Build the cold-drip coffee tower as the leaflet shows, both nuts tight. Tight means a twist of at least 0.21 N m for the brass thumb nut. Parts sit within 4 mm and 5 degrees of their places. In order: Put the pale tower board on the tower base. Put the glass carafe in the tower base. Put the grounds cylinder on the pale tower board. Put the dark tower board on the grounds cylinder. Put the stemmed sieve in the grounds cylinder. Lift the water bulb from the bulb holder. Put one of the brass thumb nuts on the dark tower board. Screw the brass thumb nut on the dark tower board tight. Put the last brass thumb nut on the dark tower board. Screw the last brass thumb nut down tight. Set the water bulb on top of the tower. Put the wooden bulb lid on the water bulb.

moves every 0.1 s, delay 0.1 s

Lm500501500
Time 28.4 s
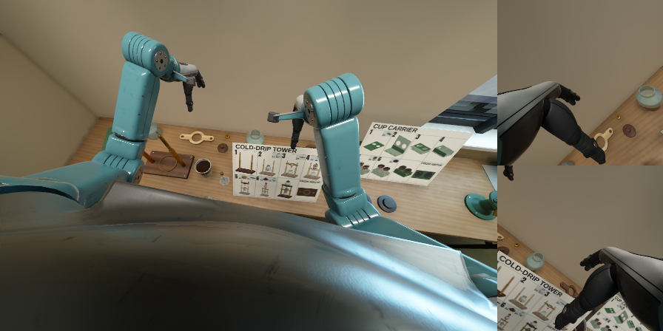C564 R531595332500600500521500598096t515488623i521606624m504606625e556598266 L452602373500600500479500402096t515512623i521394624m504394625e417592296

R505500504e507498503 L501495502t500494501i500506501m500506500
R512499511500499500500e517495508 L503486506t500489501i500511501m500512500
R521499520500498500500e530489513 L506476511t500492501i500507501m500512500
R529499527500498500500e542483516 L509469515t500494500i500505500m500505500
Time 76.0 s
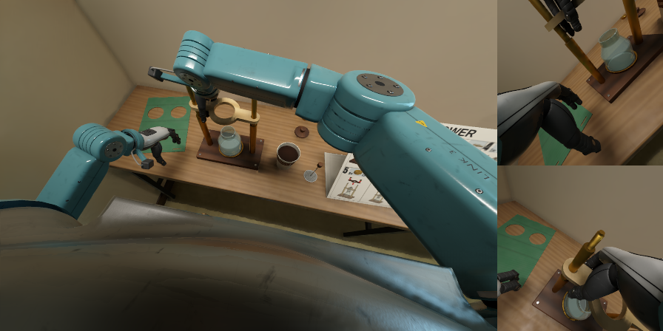C564 R464597346475595484522522595001t514531627i521556625m506536607e538546299 L429623330500600500468500405077t515499625i521408625m504408626e388589244

R500506501
R500506501
R500506501
R500507501i499491497m501493493
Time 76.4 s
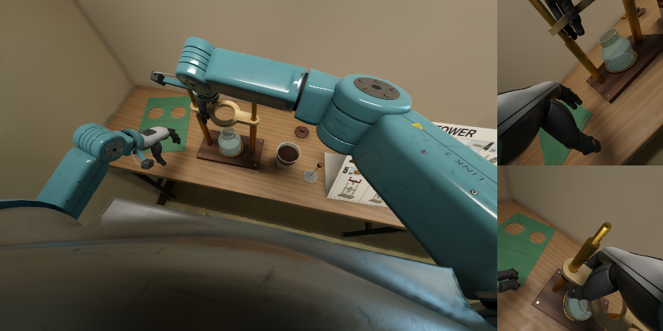C564 R464599346475595484522522595001t514531627i521556625m506536607e537547298 L429623330500600500468500405077t515499625i521408625m504408626e388589244

R500506501m501493492e499499500
R500506501i499491496m501492491
R500505501i499491496
R501506501m501492491
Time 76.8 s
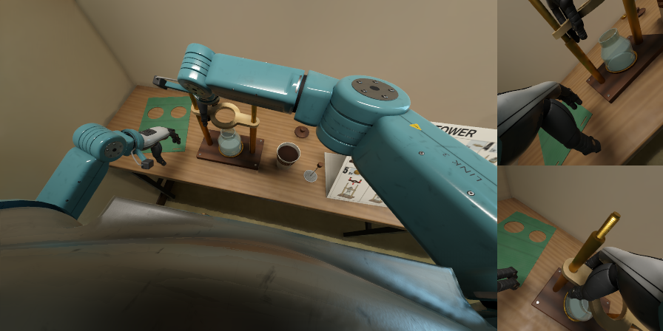C564 R464602346475595484522522595000t514531627i521554624m506536606e537547298 L429623329500600500468500405077t515499625i521408625m504408626e388589244

R501506501
R500506501
R500506501
R501506501
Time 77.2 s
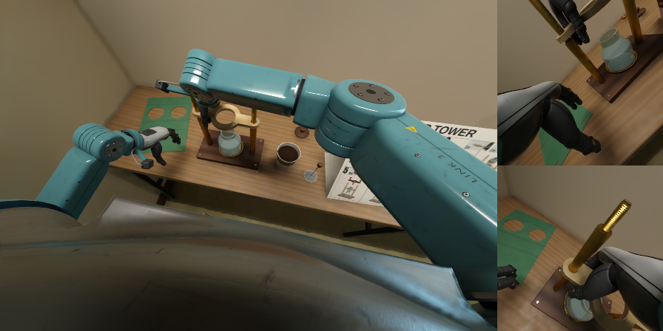C564 R464604346475595484522522595000t514531627i521553623m506535605e537548298 L429623329500600500468500405077t515499625i521408625m504408626e388589244

hold
R501502501
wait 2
Rt500510498i500497499m500496496
Rt499500500i500499500m500500501
Rt500499500i500501500m500501500
Rt500499500i500501500m500502501
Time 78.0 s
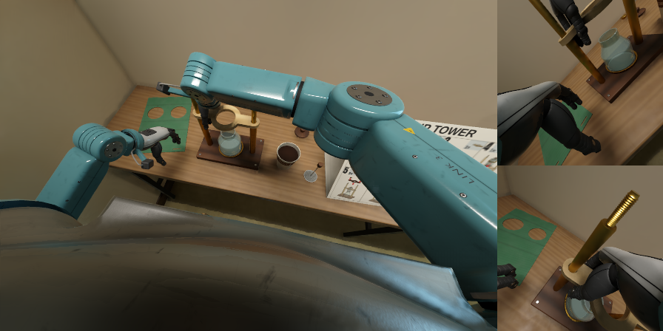C564 R464605346475595484522522595002t514528627i521554624m506535605e537549298 L429623329500600500468500405077t515499625i521408625m504408626e388589244

Rt500500499i500502500m500503501
Rt500499499i500503500m500504502
Rt500494498i500512501m499517511
Rt500489498i500517502m498532515
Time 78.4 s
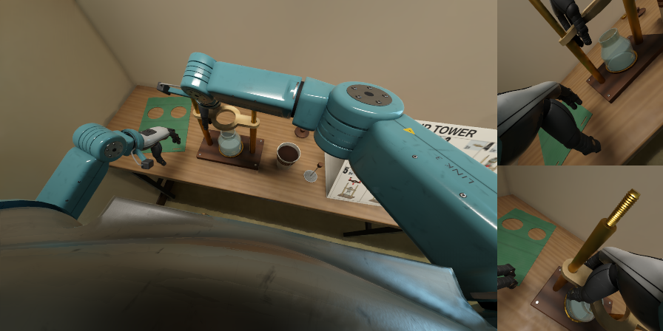C564 R465605347475595484522522595007t515527626i521557624m506539607e537549298 L429623329500600500468500405077t515499625i521408625m504408626e388589244

Rt501488498i500520501m499534514
Rt501487499i500520501m500528508
Rt500487500i500519500m500524504
Rt500485500i500518500m500522502
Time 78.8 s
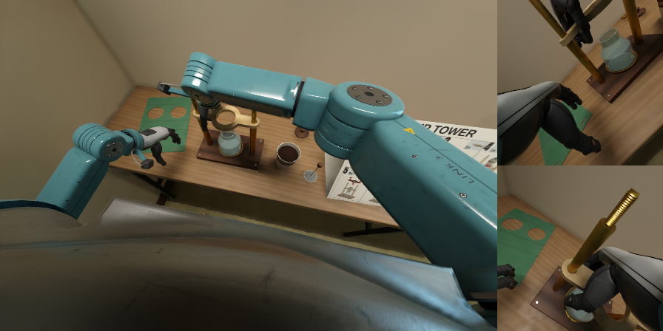C564 R465605347475595484522522595053t515513624i521582626m504578624e537549298 L429623329500600500468500405077t515499625i521408625m504408626e388589244

Rt500484500i500516500m500521501
Rt501485499i500511499m500517500
Rt500487498i500508498
hold
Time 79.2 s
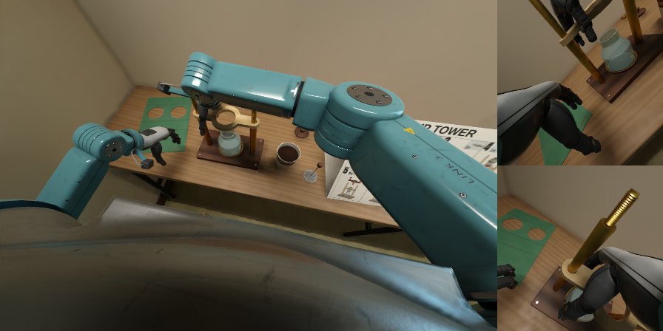C564 R465605347475595484522522595094t515493624i521601626m504604626e537549298 L429623329500600500468500405077t515499625i521408625m504408626e388589244

hold
hold
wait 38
R500497500
R501492500
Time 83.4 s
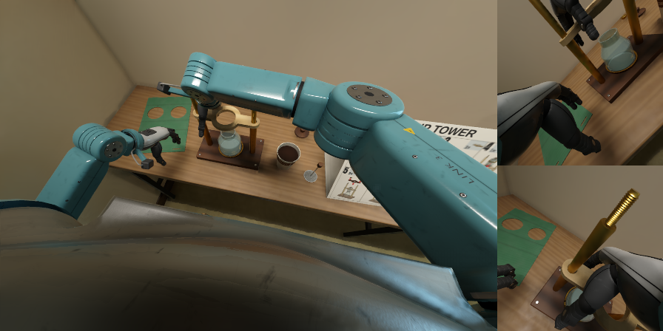C564 R465605346475595484522522595096t515488623i521601626m504606625e537549298 L429623329500600500468500405077t515499625i521408625m504408626e388589244

R502485499500500499500
R504480499501500499500
R507473499502501497500
R511465498503501495500
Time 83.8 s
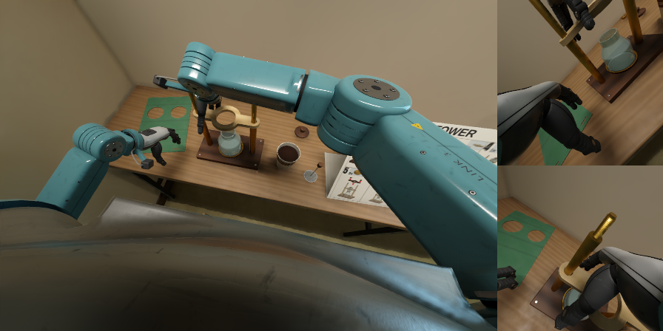C564 R466598346476596485523521595096t515488623i521601626m504606625e539545299 L429623329500600500468500405077t515499625i521408625m504408626e388589244

R514460497504502492500e507473504
R517460496506503490500e504470504
R517463496507503489500e502472502
R516467497506502490500e500470501
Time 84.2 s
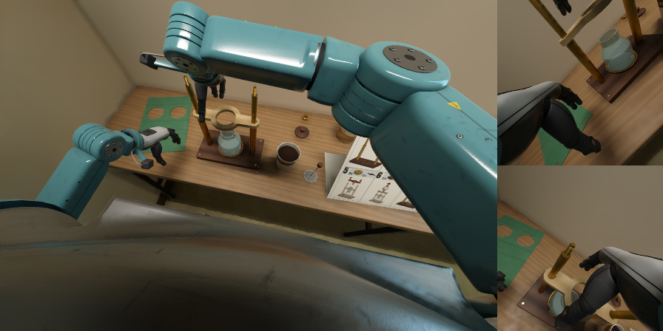C564 R472582345487599493528511595096t515488623i521602626m504606625e541533300 L429623329500600500468500405077t515499625i521408625m504408626e388589244

R513473497505502491500e500470499
R511479498504502493500e498477499
R507486499503501495500
hold
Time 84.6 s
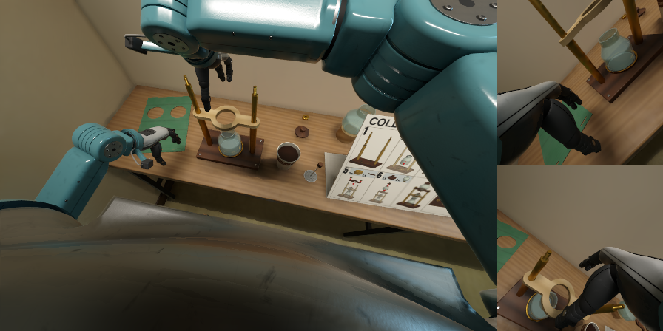C564 R478571344499600500531500595096t515488623i521602625m504606625e542524300 L429623329500600500468500405077t515499625i521408625m504408626e388589244

R501498500
hold
hold
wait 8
R507498498
